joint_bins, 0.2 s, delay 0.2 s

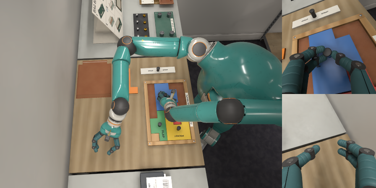R joints 82 76 -59 100 -118 53 -66, 663 -271 151, 69 15 -71, 41 -88 22, 41, tips 0 -30 145, 12 28 146, -12 28 146. L joints 145 -5 -130 89 -128 -37 -63, 219 -254 35, -52 -49 -70, -48 84 -23, 10, tips 0 12 145, 12 -17 147, -12 -12 146. Torso joints 436. Base. Camera 701 -30 1158, -32 -27 -91, -67 74 2

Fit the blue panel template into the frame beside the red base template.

128 128 128 128 128 128 128 82 128 128 128 128 128 128 128 128 128 128 128 128 128 128 128 128 38 128 131 128 128 125 128 128 125 128 128 128 128 128
